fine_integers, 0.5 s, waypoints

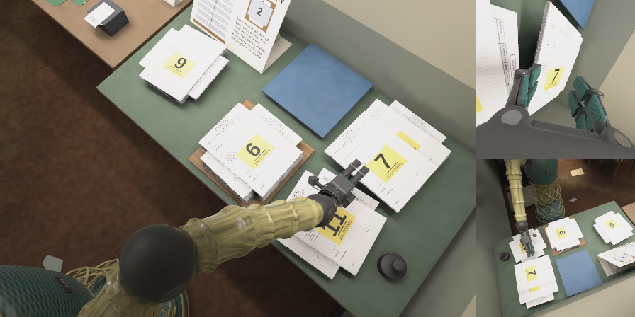R 993 -403 160, 84 -6 -54, 54 -3 84, 61. Base. Camera 568 -405 1160, 22 28 -93, 67 -74 -7
99266,-40347,15982,16601,15558,8461,6053,0,0,0

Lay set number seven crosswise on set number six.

100853,-42419,9558,15588,14708,9344,2810,-6,1,0
